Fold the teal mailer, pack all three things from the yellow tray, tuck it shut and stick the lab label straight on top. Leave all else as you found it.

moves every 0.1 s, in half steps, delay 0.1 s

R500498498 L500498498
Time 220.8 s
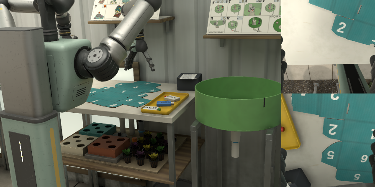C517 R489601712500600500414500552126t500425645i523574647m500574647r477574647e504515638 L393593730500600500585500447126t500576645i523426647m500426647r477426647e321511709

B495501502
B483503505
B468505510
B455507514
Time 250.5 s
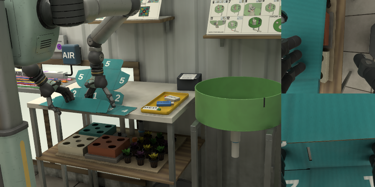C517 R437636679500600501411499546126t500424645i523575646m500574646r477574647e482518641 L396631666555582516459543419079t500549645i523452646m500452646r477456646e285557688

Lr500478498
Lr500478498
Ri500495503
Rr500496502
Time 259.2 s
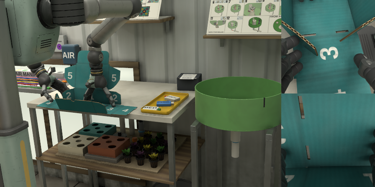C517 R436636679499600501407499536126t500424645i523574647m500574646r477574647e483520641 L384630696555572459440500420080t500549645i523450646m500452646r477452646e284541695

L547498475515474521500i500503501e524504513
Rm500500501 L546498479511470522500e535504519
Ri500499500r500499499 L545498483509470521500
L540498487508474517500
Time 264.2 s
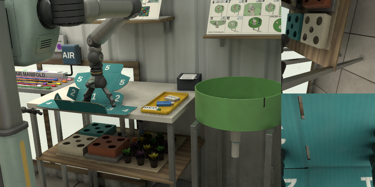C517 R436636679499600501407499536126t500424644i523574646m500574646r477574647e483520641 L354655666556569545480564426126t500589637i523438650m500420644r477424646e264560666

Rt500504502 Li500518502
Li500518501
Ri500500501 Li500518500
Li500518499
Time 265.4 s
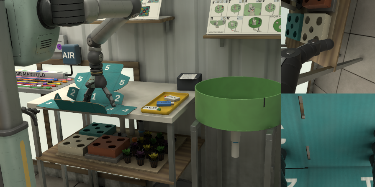C517 R436636679499600501407499536126t500424645i523574647m500574647r477574647e483520641 L354655666556569545480564426126t500594633i523501642m500420644r477424646e264560666

Li500512491
Li500509492
Li500506493
L502504500t500498502
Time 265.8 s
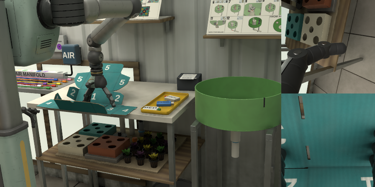C517 R436636679499600501407499536126t500424645i523574647m500574647r477574647e483520641 L354655666556569545480564426126t500594633i523515632m500420644r477424646e264560666

L503514503i500502496
Rm500496500 L508518515i500502496
L515518531t500500501i500502496
L519506537t500501499i500502496
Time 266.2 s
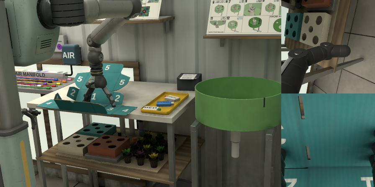C517 R436636679499600501407499536126t500424645i523574647m500574646r477574647e483520641 L355658669556569545480565426126t500592635i523518626m500420644r477424646e265561667

Ri500499500 L516484533t500503498i500502496
Rt500504502 L509462521495504497500t500505496i500501496
Rm500497502 L504446507492510492500t500503498i500501496
Rr500496501 L502440501489514486500t500502498i500501496
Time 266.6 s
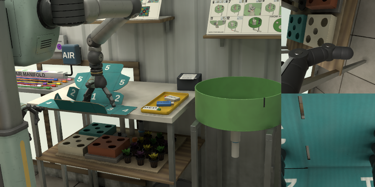C517 R436636679499600501407499536126t500424645i523574646m500574646r477574647e483520641 L358653675559569543479563425126t500596633i523520621m500420644r477424646e265557669

L509440502484518483500t500502498i500501496m500499500
Ri500498501 L513444503479522480500t500501499i500501496m500500501
L517448502475522481500t500500501i500501496
L518452500471520482500i500501496m500498499
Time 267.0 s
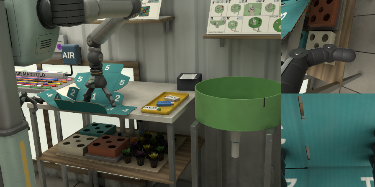C517 R436636679499600501407499536126t500424645i523574646m500574646r477574646e483520641 L360641675572565525476557421126t500598631i523521616m500421645r477424645e257542670

L518454500469520483500t500501500i500501497m500496498
Rr500497502 L518458498470518484500i500500496m500496497
L522460499470518486500m500496497
Rm500497502 L528458504468518487500i500500496m500496497
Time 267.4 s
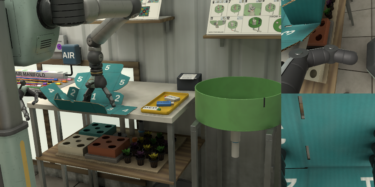C517 R436636679499600501407499536126t500424645i523574646m500574647r477574647e483520641 L364631674581558500471541414126t500598631i523522612m500420644r477424645e255532670

L533456509469518491500i500500496
Rr500497501 L543460510468518493500m500498499e527508535
Ri500499501 L553470514467518491500i500500496m500501501
L558488521469512491500i500500496m500504503
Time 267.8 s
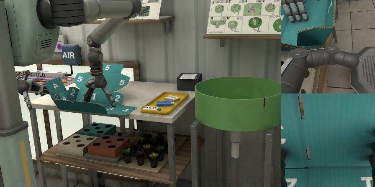C517 R436636679499600501407499536126t500424645i523574646m500574647r477574647e483520641 L372622675583549476461522411126t500598631i523522607m500417642r477424645e257532674

Rm500497501 L557508524471506490500
Ri500498501 L549522526475502489500i500500496m500504503
L537534526479500490500m500505502
L529536534484502491500i500500496m500505502
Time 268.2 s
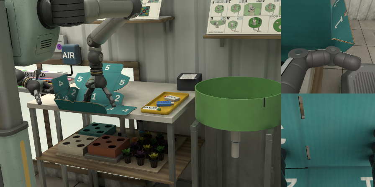C517 R436636679499600501407499536126t500424645i523574647m500574647r477574647e483520641 L383625680585536463458506409126t500598631i523522603m500420644r477424645e268541683

Rm500498501 L529526547490504494500m500503500
L532514558497506497500m500500499
Rm500498500 L531506565500508500500m500496497
L532500567500512502500m500493497
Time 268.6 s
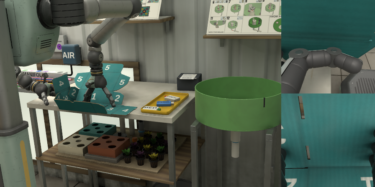C517 R436636679499600501407499536126t500424645i523574647m500574647r477574647e483520641 L389630691585530458455502411126t500598631i523522600m500423645r477424645e278549688

L531500565500514502500m500497499
L532498548502514500500i500499500
Rr500497501 L535498517502512500500i500498500m500501501
L532498495500508502500i500498501
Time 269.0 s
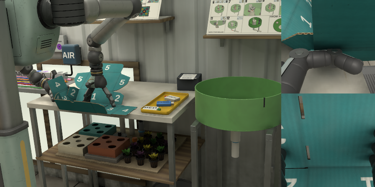C517 R436636679499600501407499536126t500424645i523574647m500574646r477574647e483520641 L396630703581531449446502416126t500598631i523522598m500419643r477424645e292551695

L522498489i500498502
L512502489502500500500i500499503
Rm500498501 L503504485505500495500i500499504
Rt500504501 L497508476506498490500i500500503e488506493
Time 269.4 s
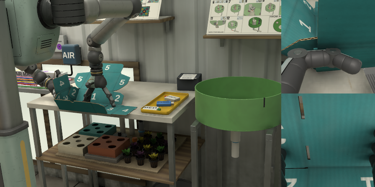C517 R436636679499600501407499536126t500424645i523574647m500574646r477574647e483520641 L399630701580531448444503417126t500598631i523521599m500419644r477424645e296552697

L492510467509496486500i500501502
Rr500497501 L491508459509492484500i500502500
L493506452502488483500i500503497
L498504455499484486500i500503496m500503501
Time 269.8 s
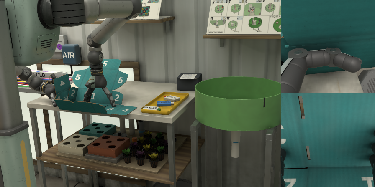C517 R436636679499600501407499536126t500424644i523574647m500574646r477574646e483520641 L397632694585524453449513415126t500598631i523522601m500418643r477424645e291554693

Rt500504502m500497502 L504500462497480488500i500501495m500505502
L506496472494480493500i500499497m500508504
L506494480491484498500i500497500
L504492491490490502500i500496503m500506503
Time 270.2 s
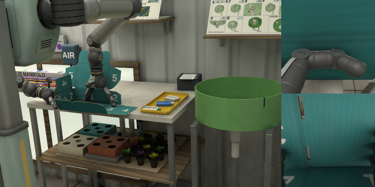C517 R436636679499600501407499536126t500424645i523574647m500574647r477574646e483520641 L398631688592516465463512408126t500598631i523523595m500419643r477423645e282559685

Rt500505502 L503492493491498504500
L503494495493500504500t500498502i500500505m500501501r500501501
Rm500497501 L503496495496500501500t500495504i500500504r500502502
Lt500493506i500501503m500502501r500504503
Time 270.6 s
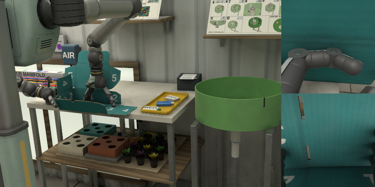C517 R436636679499600501407499536126t500424645i523574647m500574647r477574646e483520641 L398630688593516466464507407126t500598631i523521598m500418643r477422645e282559685

Lt500493506i500501503m500504502r500506503
Ri500497500 Lr500508503
Lt500498501i500500501r500504501
Rt500505503m500497501 L507500494t500495503i500499498m500501500r500500499
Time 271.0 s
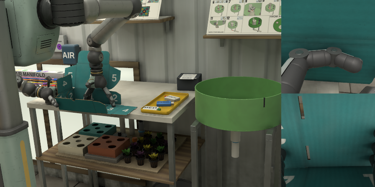C517 R436636679499600501407499535126t500424645i523574646m500574647r477574646e483520641 L397630688592516465464507407126t500594634i523523601m500419644r477423646e281559685

Ri500498501 Lt500489506i500498498
Rt500506503 Li500498498r500502500
Lt500484509m500503501r500504501
Lt500484508i500499500m500504502r500505502
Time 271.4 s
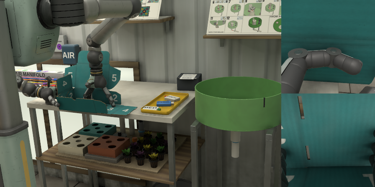C517 R436636679500600501407499535126t500424645i523574646m500574647r477574646e483520641 L397630688592516465464507407126t500587638i523521598m500418643r477422644e282559685

Lt500484508i500500502m500505503r500504503
Rr500497502 Lt500484507i500501502m500506503
Rt500505502 Lt500484507i500502502m500507504r500504503
hold
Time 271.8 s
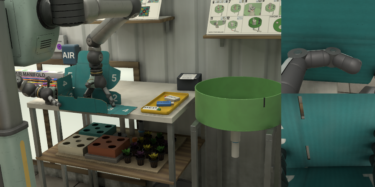C517 R436636679500600501407499536126t500425645i523574646m500574647r477574647e483520641 L397630687592516465463507407126t500580642i523521599m500417643r477420644e282559685

Rt500505501r500497501
Ri500498502
hold
Rm500497501
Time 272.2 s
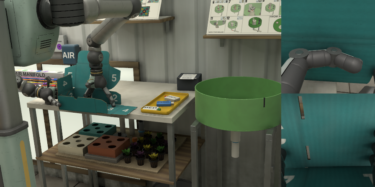C517 R436636679499600501407499536126t500425645i523574647m500574647r477574647e483520641 L397630687592516465463507407126t500581642i523522600m500416642r477418644e281559685

Ri500497501
R500510492t500506501i500495500m500495500r500495500
R500500492t500509501i500492500m500492500r500492500
R498478490498502499500t500512500i500489500m500489500r500489500
R494452491500504500500t500512500i500488500m500489500r500489500
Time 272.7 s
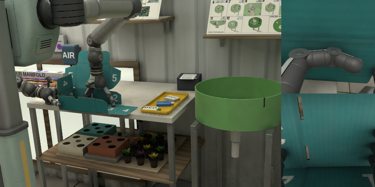C517 R436636679499600501407499536125t500427645i523571647m500570646r477571647e483520640 L397630687592516465464507407126t500580643i523522600m500416642r477418644e282559685

R487434495503506503500t500509500i500489500m500490500r500490500 Lt500490504i500499499
R480430492504510507500t500507500i500490500m500490500r500490500e517462486 Lm500503502
R474432494505510511500t500505500i500490500m500489500r500489500e519462483 Li500499498m500501500
R471434499505506513500t500506500i500489500m500489500r500489500e517464484 Lt500497500i500499498
